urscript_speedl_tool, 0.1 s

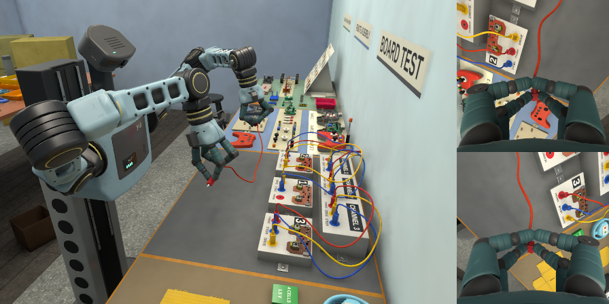R -31 381 691, 26 96 -10, 75 -26 -61, 0, tips 19 -4 109, 19 8 109, -19 7 128, -19 -16 131. L 94 381 1034, 23 97 -4, -97 23 -11, 0, tips 19 4 109, 19 -8 109, -19 -7 127, -19 16 131. Base. Camera 539, -1 43 90, 100 1 0

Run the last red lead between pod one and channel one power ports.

speedl(in_tool([0.117, 0.065, -0.071, -0.21, 0.48, 0.48]), a=5) # right
rq_move(255) # right
set_thumb([0.000, 0.000, 0.000]) # right
set_index([0.000, 0.000, 0.000]) # right
set_middle([0.000, 0.000, 0.000]) # right
set_ring([0.000, 0.000, 0.000]) # right
speedl(in_tool([0.082, -0.129, -0.069, 0.19, 0.48, -0.44]), a=5) # left
rq_move(255) # left
set_thumb([0.000, 0.000, 0.000]) # left
set_index([0.000, 0.000, 0.000]) # left
set_middle([0.000, 0.000, 0.000]) # left
set_ring([0.000, 0.000, 0.000]) # left
set_base([0.000, 0.000, 0.00])
